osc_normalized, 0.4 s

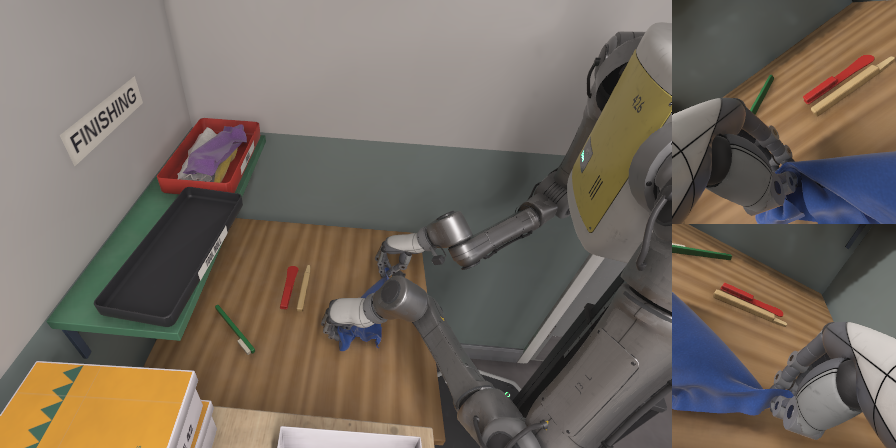R 431 -99 63, 11 10 -99, 99 -6 11, 0, tips 19 49 131, 25 61 136, 6 59 135, -11 56 132. L 496 122 63, 8 -7 -99, -99 -16 -6, 0, tips 19 -50 131, 24 -64 136, 6 -61 135, -12 -57 131. Base. Camera 363 647 885, 22 -71 -66, -94 -33 4

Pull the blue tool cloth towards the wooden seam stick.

[-0.001, 0.000, -0.004, 0.000, 0.000, 0.000, 1.00, 0.000, 0.006, -0.004, 0.000, 0.000, 0.000, 0.002, -0.009, -0.002, 0.000, -0.006, 0.000, 0.002, -0.005, -0.012, 0.000, 0.000, 0.000, 1.00, 0.000, 0.000, 0.000, 0.000, 0.000, 0.000, 0.000, 0.000, 0.000, 0.000, 0.000, 0.000, 0.000, 0.000, 0.000]
